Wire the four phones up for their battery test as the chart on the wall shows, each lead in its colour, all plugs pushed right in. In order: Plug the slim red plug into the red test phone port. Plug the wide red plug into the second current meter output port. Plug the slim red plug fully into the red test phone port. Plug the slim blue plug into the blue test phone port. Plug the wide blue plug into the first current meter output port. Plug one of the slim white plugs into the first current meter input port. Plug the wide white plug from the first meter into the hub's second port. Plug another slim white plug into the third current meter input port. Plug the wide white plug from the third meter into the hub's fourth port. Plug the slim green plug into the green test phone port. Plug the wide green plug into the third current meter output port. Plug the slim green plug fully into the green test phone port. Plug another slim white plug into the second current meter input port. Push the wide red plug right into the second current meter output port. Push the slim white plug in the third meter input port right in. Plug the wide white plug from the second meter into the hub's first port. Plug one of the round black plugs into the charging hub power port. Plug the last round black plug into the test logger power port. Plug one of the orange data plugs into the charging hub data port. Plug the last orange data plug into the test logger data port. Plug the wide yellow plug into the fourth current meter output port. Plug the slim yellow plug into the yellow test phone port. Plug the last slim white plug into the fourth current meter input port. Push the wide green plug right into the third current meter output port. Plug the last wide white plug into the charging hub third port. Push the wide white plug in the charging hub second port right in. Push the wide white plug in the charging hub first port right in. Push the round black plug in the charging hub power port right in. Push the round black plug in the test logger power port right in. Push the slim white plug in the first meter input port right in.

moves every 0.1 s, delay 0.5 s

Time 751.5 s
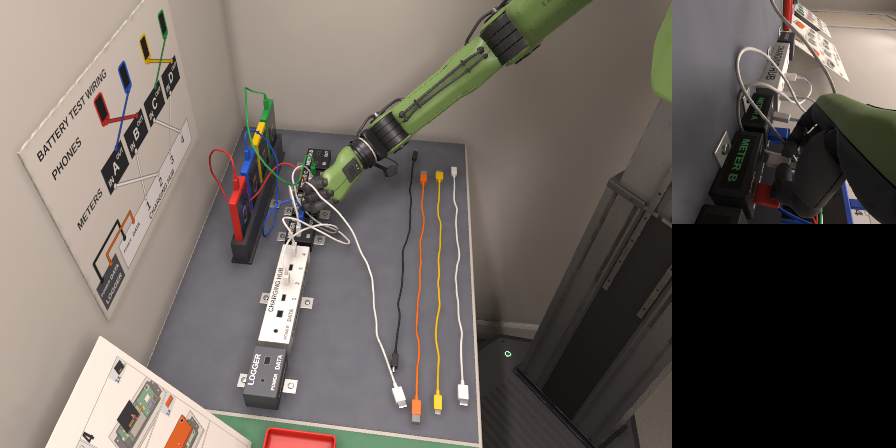C547 R481695452414550503486483402002t517534606i518558609m506545563r490543556e577624486

hold
R500501500
hold
R499502500
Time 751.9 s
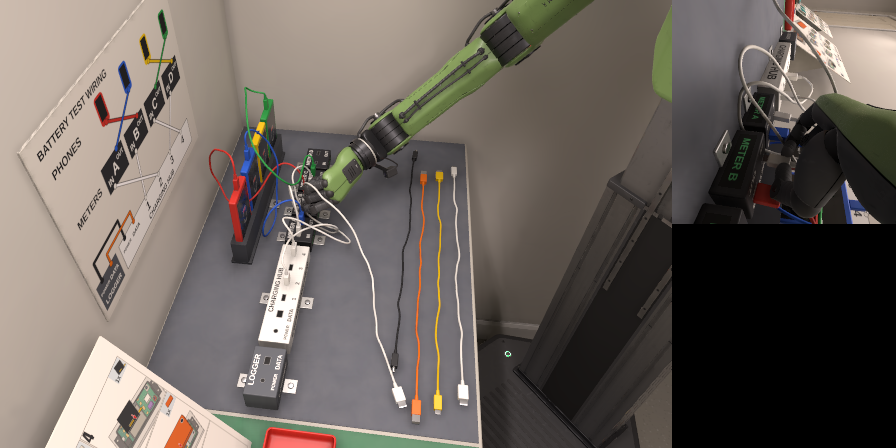C547 R481695452413549504487484402001t518535606i519558609m506545563r490543556e577625486

hold
R500502501
hold
hold
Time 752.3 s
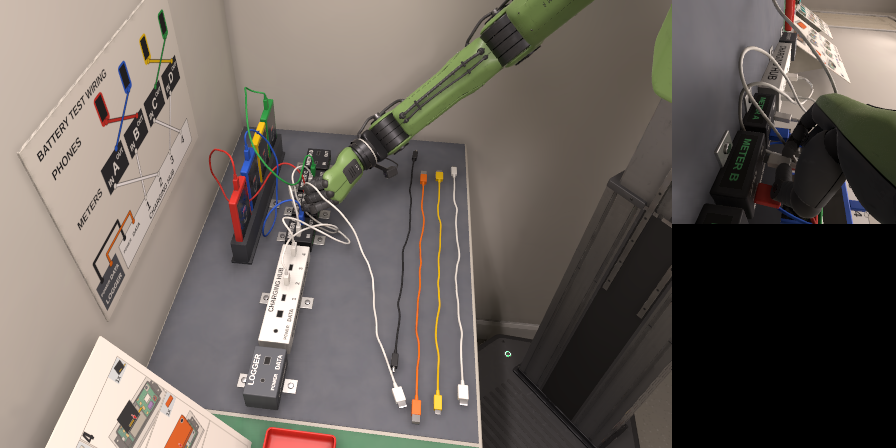C547 R481695452413549504487484402002t517534606i518558609m506545563r490543556e577625486

R500501501
R500499501501500499500
R499498501502500499500
R499498500502500500500
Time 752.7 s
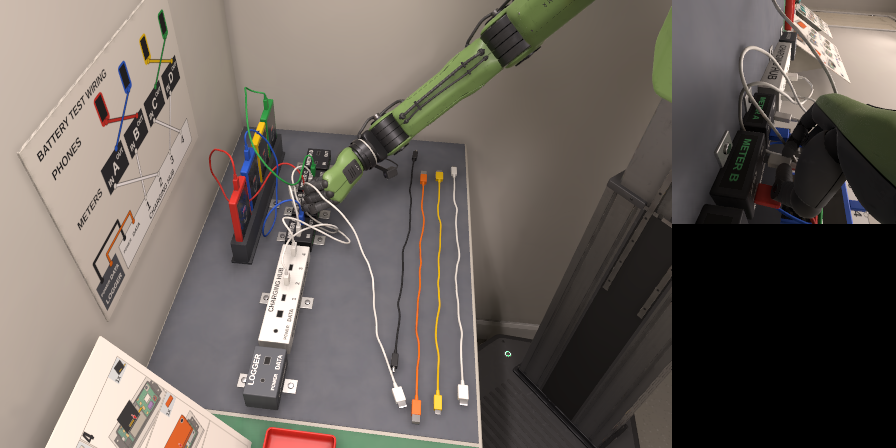C547 R481695452413549504487484402002t517534606i518558609m506545563r490543556e577625485

R499500500502500500500
hold
R500501500
hold
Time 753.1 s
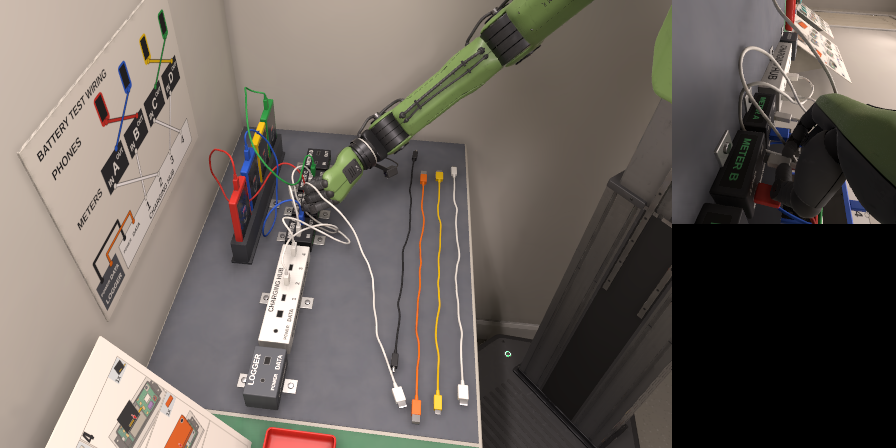C547 R481695452413550504486485402002t517534606i518557609m506545563r490543556e577625486

hold
hold
R500501501
R500502501
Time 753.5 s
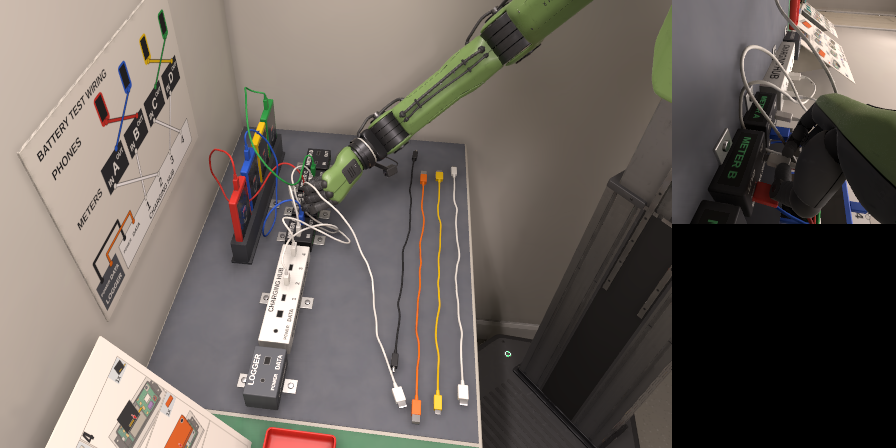C547 R481695452413550506486487402002t518534606i518557609m506545563r490543556e577624486

hold
R499502500500500500500
hold
R500502501
R500502501501500500500
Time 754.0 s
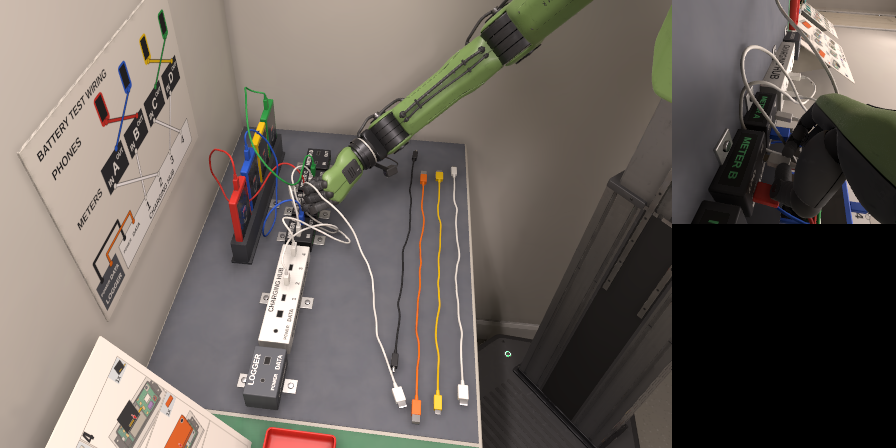C547 R481695452413550505486487402002t518534606i518558609m506545563r490543556e577624486

hold
hold
Rt501512494i502488493
R499502502t503518490i504483489m500500501r500500501
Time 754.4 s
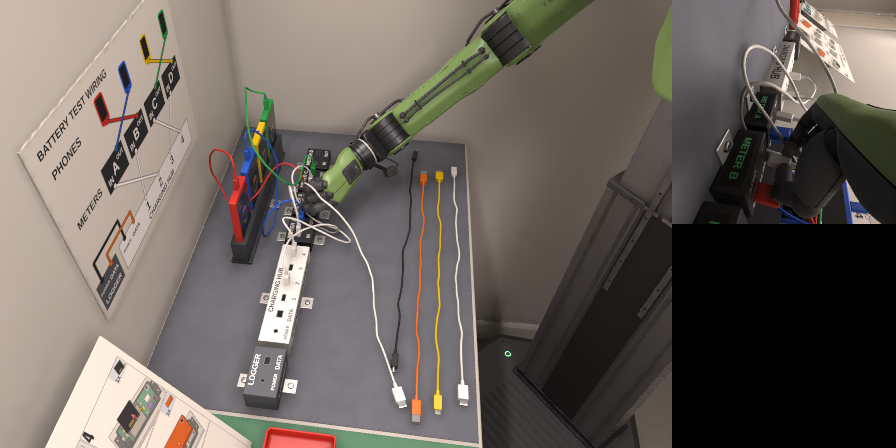C547 R481695452413549506486487402002t517534606i518557608m506545563r490543556e577625486

Rt503521487i505480486
R498502502
hold
R499503502500500500500m500500499r500500499
hold
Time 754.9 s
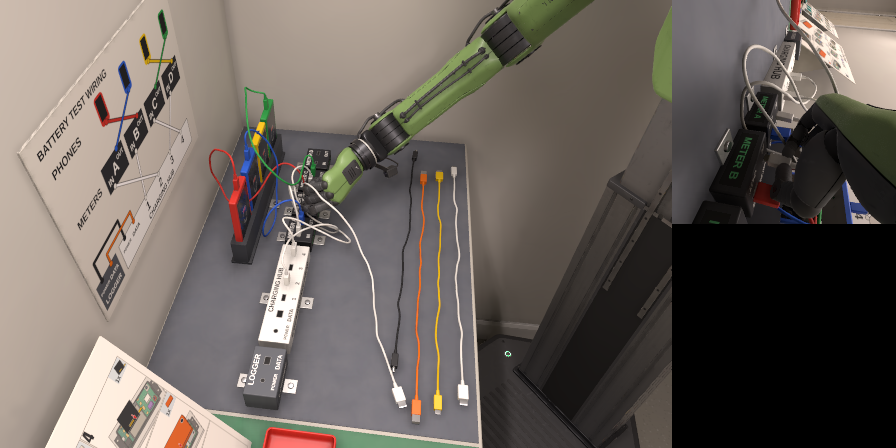C547 R481696452413549506486487402002t517534606i518558608m506545563r490543556e577625486

R499503501
R499504501
R500504501
R500504500
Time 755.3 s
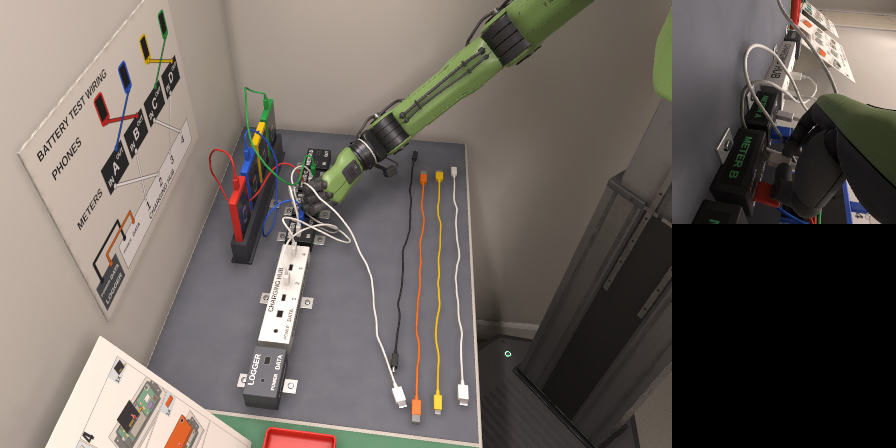C547 R481696452413549506486487402002t517535606i518558608m506545563r490543557e577625486

R500505500
hold
hold
hold
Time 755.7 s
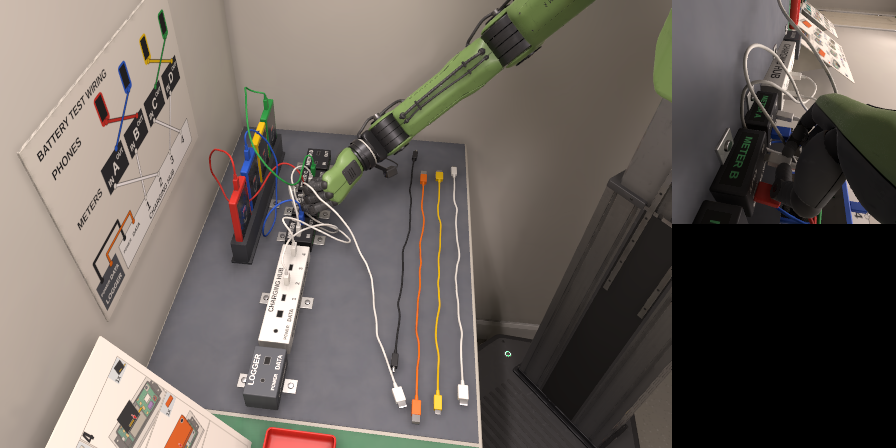C547 R481696452413549506486487402001t517535606i518558608m506545563r490543556e577625485

R500503501500500500500t503520488i504481487
R500502502498499500500t503518490i504483489
R500500502496499501500t502516491i503484490
R500499503495498502500t502515492i503485491
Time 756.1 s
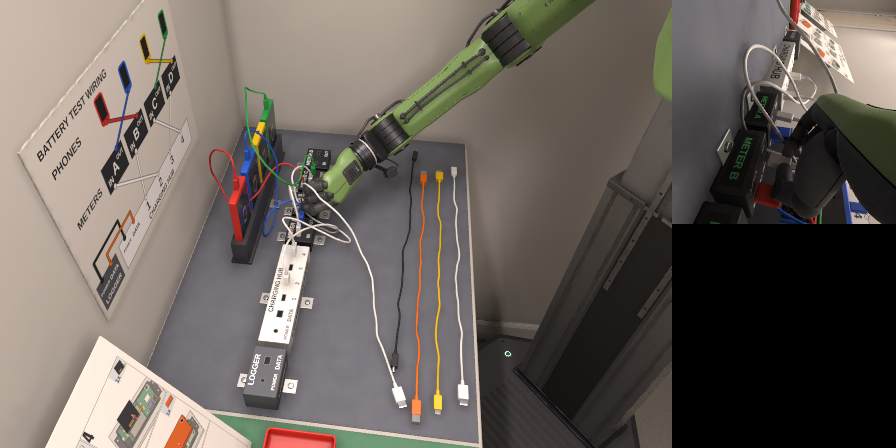C547 R481696452413549506486487402001t517535606i518558609m506545563r490543556e577625485

R500499503495498503500t502514492i503486491
R500500503496499503500t502513493
R499500502i503487492
R499500501499500500500
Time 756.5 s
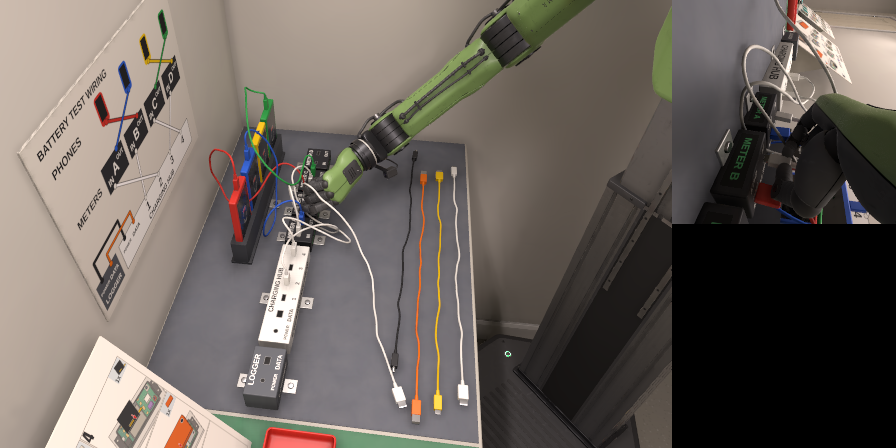C547 R481696452413549504487484402001t517535606i518558609m506545563r490543556e577625485

Rt502512494
hold
Ri503487493
R500500501501499501500
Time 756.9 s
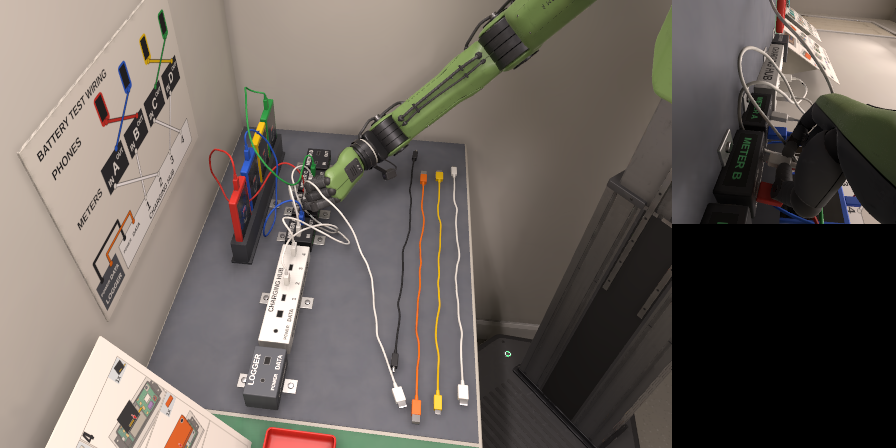C547 R481695453411545499490478403001t517535606i518558609m506545563r490543556e576626484

R500500502i503488493
R500500501502499501500
R500501501502500501500
R501503502
R501503503501500500500
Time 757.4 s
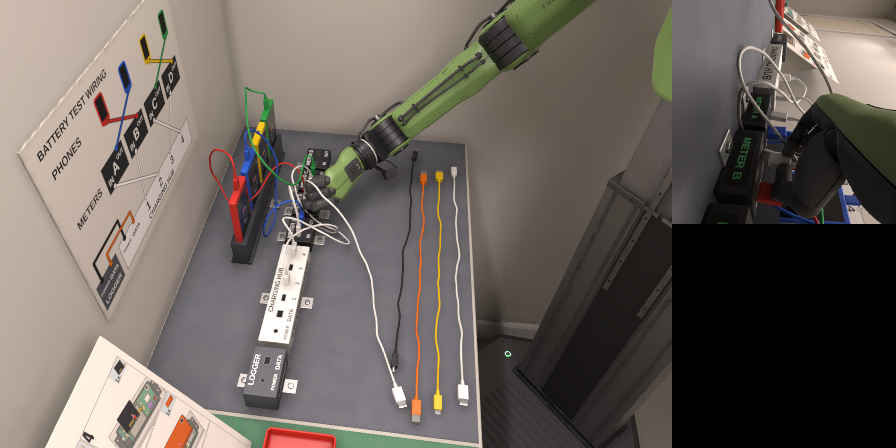C547 R481695453411546499489477403001t517535606i518558609m506545563r490543556e576626484

hold
R500503503501500500500
hold
R501503503
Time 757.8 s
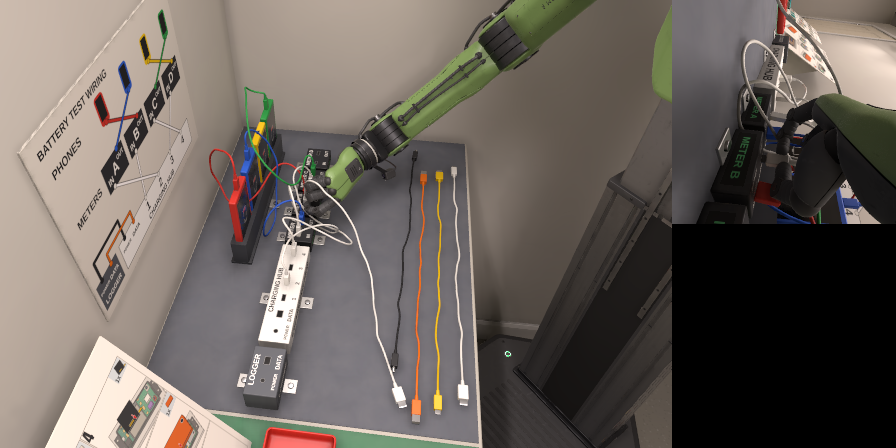C547 R481695452410544499491479403001t518536606i526557609m506545563r490543556e576626484

R501503503
hold
hold
hold
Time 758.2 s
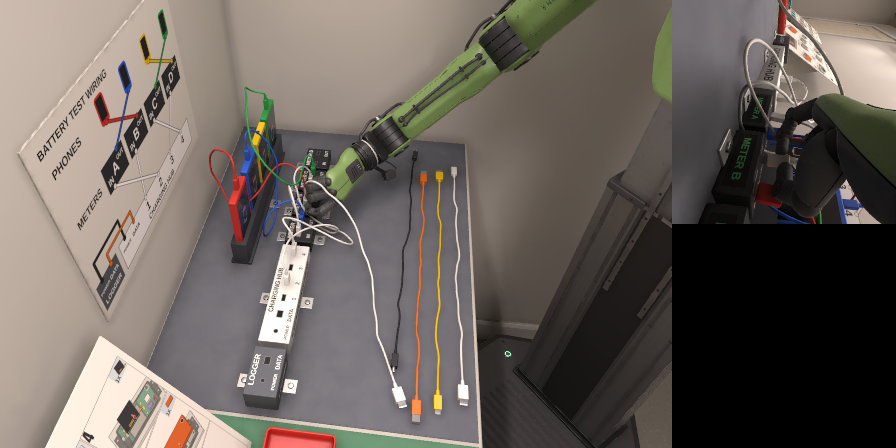C547 R481695452410544499491479403000t517536606i526557609m506545562r490543556e576626483

hold
R500503504
hold
hold
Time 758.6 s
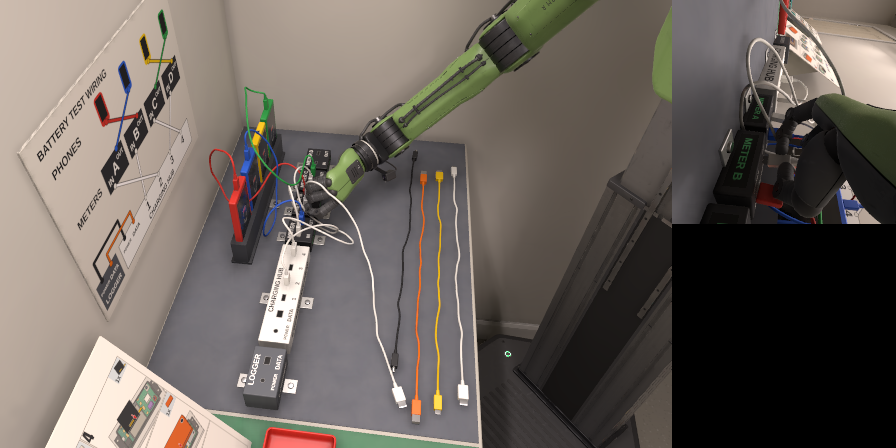C547 R481695452410543499491479403000t516536606i526557609m506545563r490543556e576626483

R501502503503500499500t503510495i495489494
R501500502506500499500t502508496i494491495
R501498501505499499500
R501497499t502507497
Rt503507497i501491495
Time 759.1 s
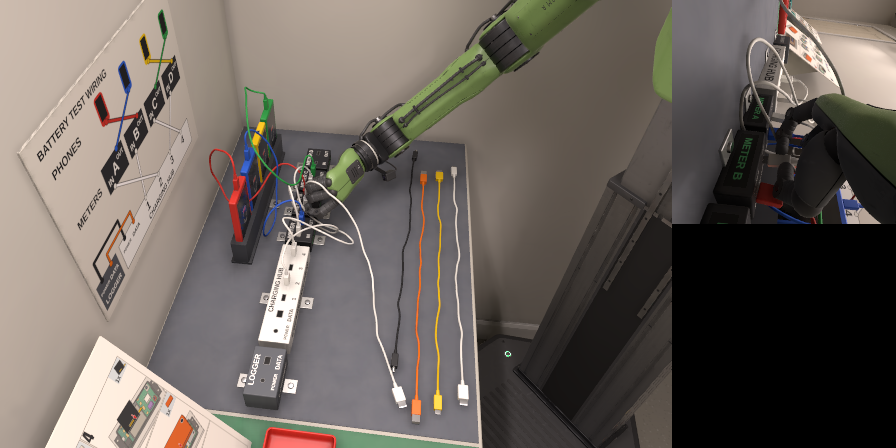C547 R481695452410543499491479403000t516536606i526557609m506545562r490543556e576626483

R500498499t502505498i501493496
Rt502503498i501495497m500500501r500500501
Rm500499503r500500502
Rr500499503
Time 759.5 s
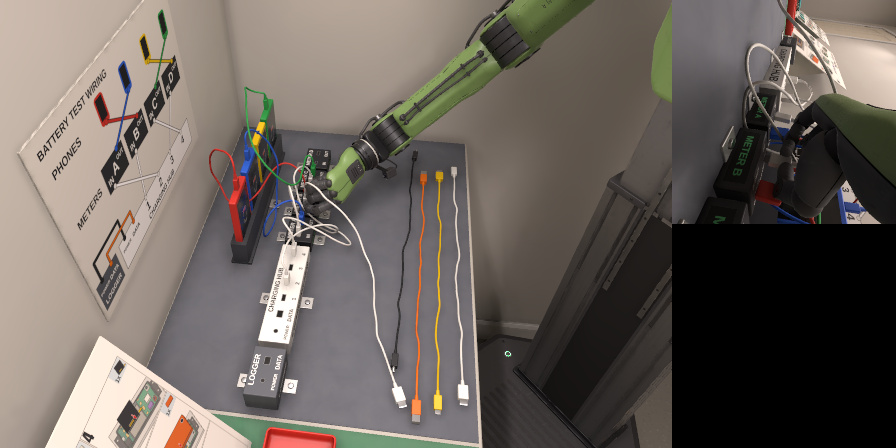C547 R481695453410545501491484402001t516536606i519558609m506545562r490543556e577625485

Rm500499503
Rt501505498i501495497r500499502
R500500499502500501500i501494497r500500501
R501501499504500501500m500501499r500501499
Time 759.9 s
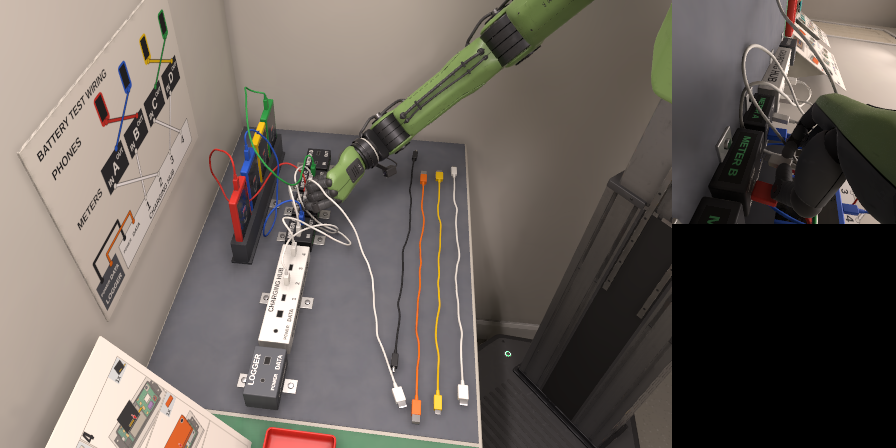C547 R481695452410545501491485402002t517535607i518558609m506545563r490543556e577625486

R501501499506499502500m500501498r500501498
R501501498508499503500
R501501499508499503500
R501500499506499503500
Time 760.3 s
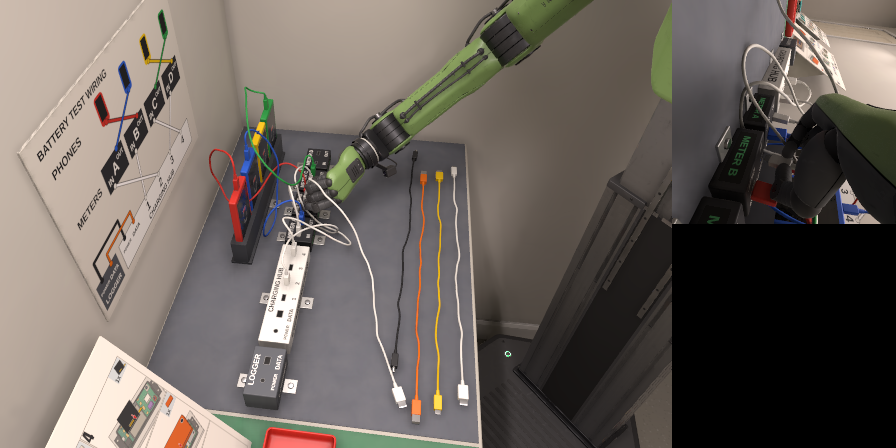C547 R481695452410545501492485402001t517534606i518557609m506544566r490542559e577625486

R501500500504499502500
hold
hold
hold
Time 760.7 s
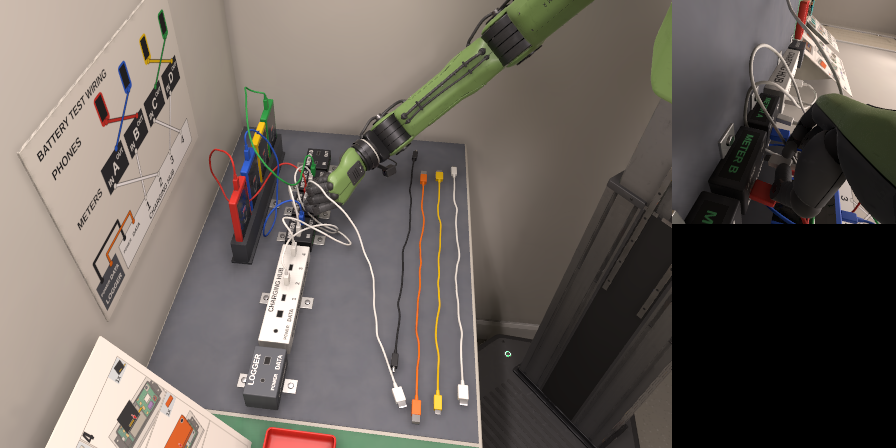C547 R481695452409542504493493400002t517534606i518557609m506545565r490543557e578625486

R501500500
R502500500
hold
R500501500
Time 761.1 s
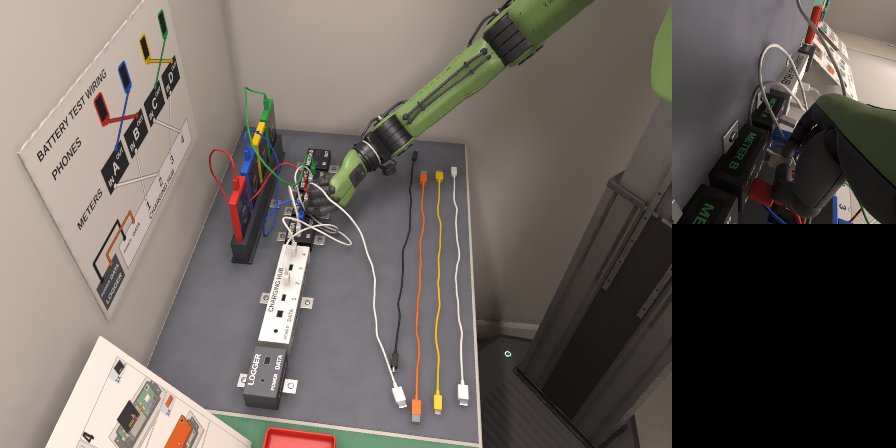C547 R482695452408539505495499400002t517534606i518557609m506545564r490543557e578625486

R500501500
R501501500
R501501500
R500502500
hold
R500501500
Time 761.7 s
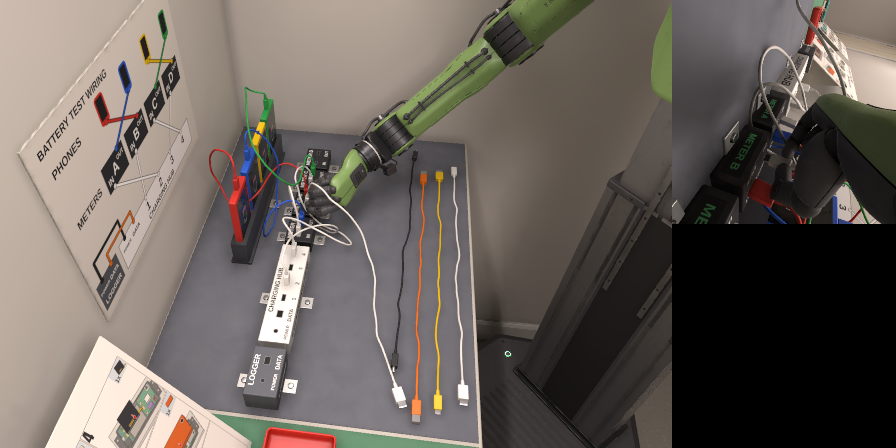C547 R482695452408539505495499400002t517534606i518557609m506545564r490543557e578625486

R500501500t501507497i502493496m500500499r500500499
R500502500t501508497i502492496
Rt501509496i502491495
Rt501510496i501490495
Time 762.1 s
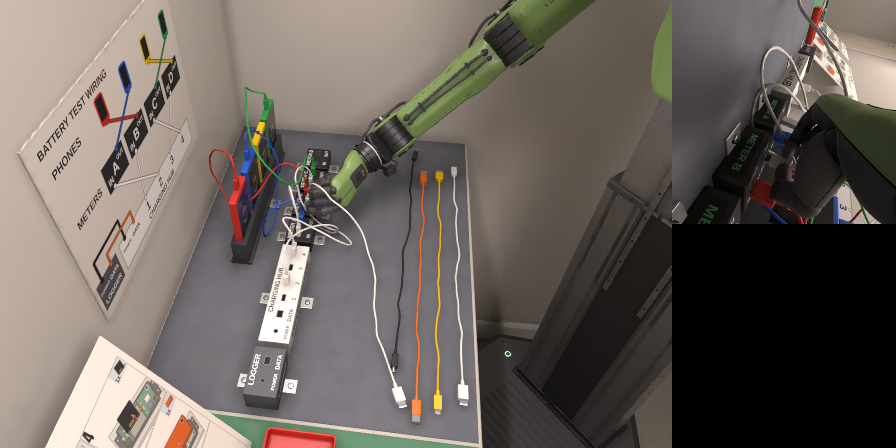C547 R482696452408539505494499400002t517534606i518557609m506545564r490543557e578625486

Rt501510495i501489494
Rt501511495m500501499r500501499
hold
Rt502511495
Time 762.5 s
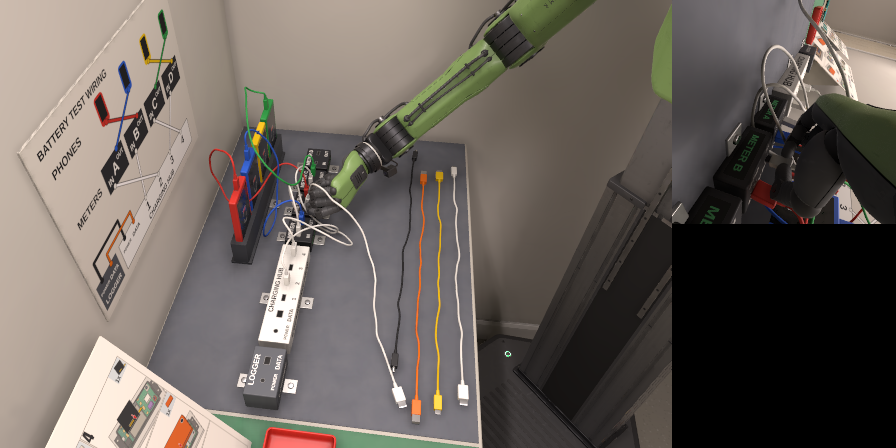C547 R482696452408539505494499400001t517534606i519557609m506545564r490543557e578625485

hold
R499500500500500500500
hold
hold
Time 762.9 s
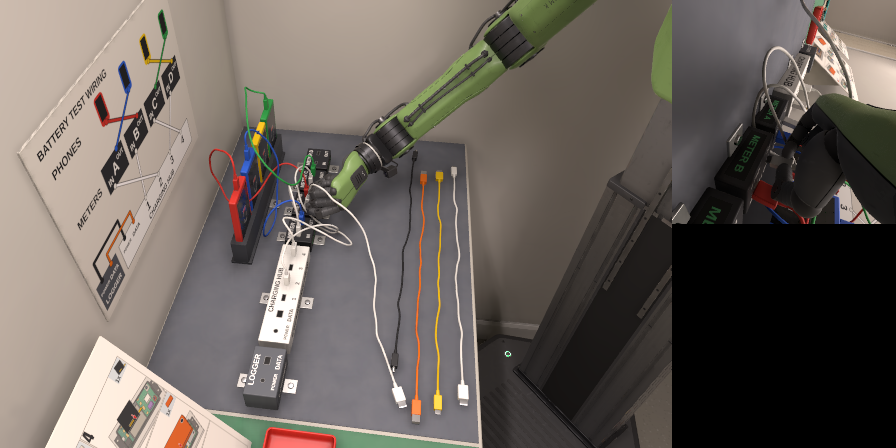C547 R482696452408539505494499400001t517535607i518557609m506545563r490543556e578625485

hold
hold
hold
hold
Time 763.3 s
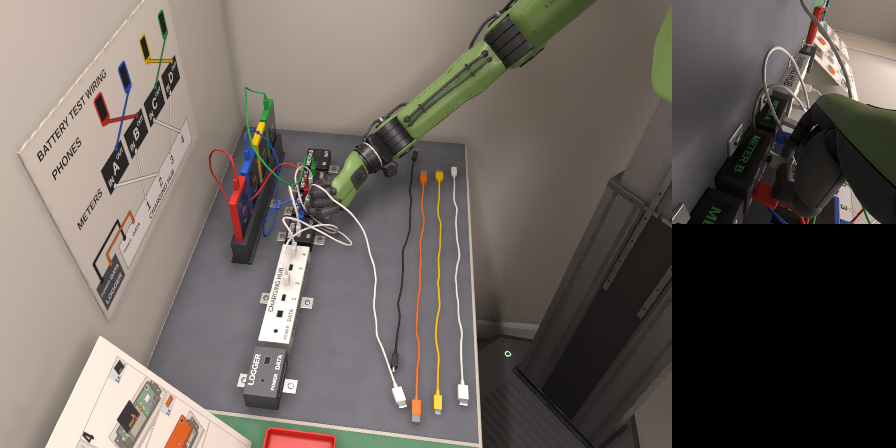C547 R482696452408539505494499400002t517535607i518557609m506546563r490544555e578625485

hold
hold
hold
Rt502510495i502490494
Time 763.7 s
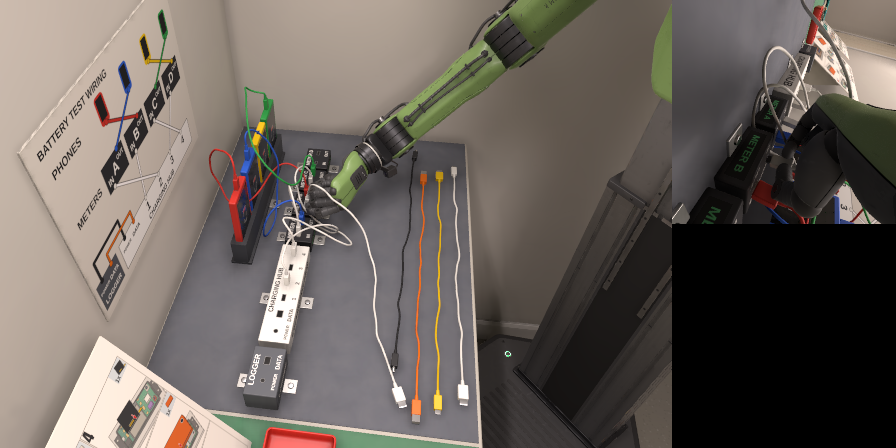C547 R482696452408539505494499400002t517535607i518557609m506545563r490544555e578625485

hold
Rt502509496i502491495
Rt502512494i502489493r500500501
R500500500t503517490i504484489m500499501
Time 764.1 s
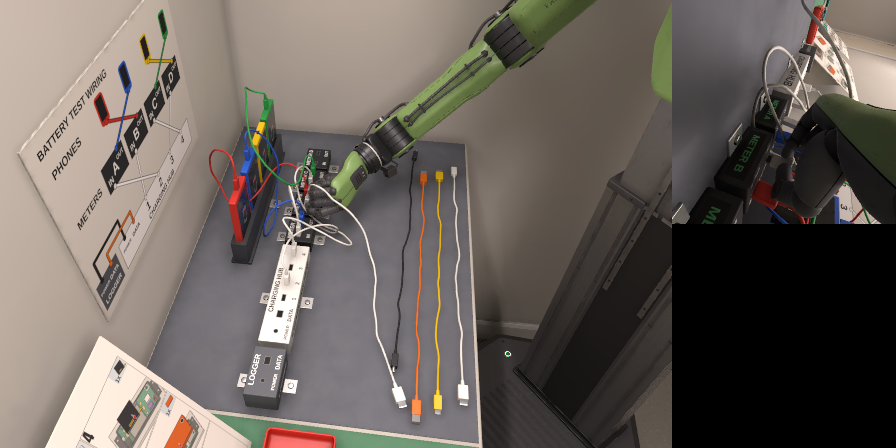C547 R482696452408539505494499400001t517535607i518557609m506545562r490544555e578625485

hold
Rt502516491i503485491
Rt502511494i502489494m500501499r500500499
Rt502509495i502491495
R499501500
